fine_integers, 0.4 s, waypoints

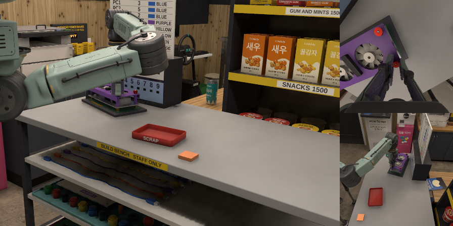R 686 155 93, 0 0 -100, -54 -84 0, 13. Base. Camera -123 -876 400, 69 66 -29, 70 -72 4
68553,15469,9298,-30108,8923,-13,1266,0,0,0

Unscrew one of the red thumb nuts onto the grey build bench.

68552,15467,9298,-30753,-6341,-8,756,6,1,-1
